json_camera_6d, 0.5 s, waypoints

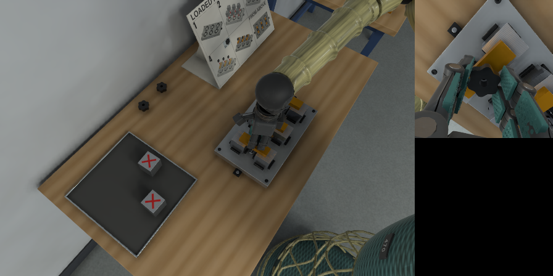R 151 1 858, -1 47 88, 16 -87 46, 37. Base. Camera 855, 2 -47 -88
{"arm": {"position": [0.151, 0.001, 0.858], "rotation": [-0.988, -0.144, 0.063, 0.156, -0.872, 0.464], "gripper": 0.037}, "base": [0.000, 0.000, 0.000]}

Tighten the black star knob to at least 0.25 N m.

{"arm": {"position": [0.150, 0.001, 0.859], "rotation": [-0.397, -0.811, 0.430, 0.918, -0.343, 0.200], "gripper": 0.025}, "base": [0.000, 0.000, 0.000]}
